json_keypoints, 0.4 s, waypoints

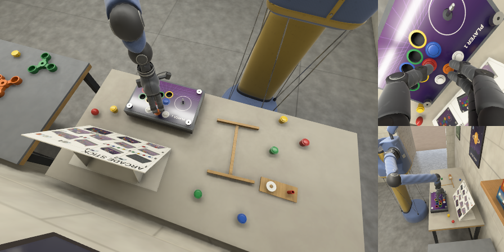R 661 -484 92, 10 8 -99, 78 61 12, 34, tips 0 -29 176, 15 28 178, -15 28 178. Base. Camera 971 -183 765, -36 -17 -92, -40 92 -1
{"arm": {"points": [649.0, -492.7, 211.3, 639.4, -500.1, 88.8, 682.0, -467.1, 95.6], "thumb": [0.0, -29.2, 175.8], "index": [15.2, 27.7, 177.6], "middle": [-15.2, 27.6, 177.9]}, "base": [0.0, 0.0, 0.000]}

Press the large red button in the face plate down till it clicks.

{"arm": {"points": [649.1, -493.8, 213.2, 637.6, -502.4, 90.2, 685.8, -465.1, 98.4], "thumb": [0.0, -33.4, 178.0], "index": [15.2, 30.7, 177.7], "middle": [-15.2, 30.6, 177.9]}}
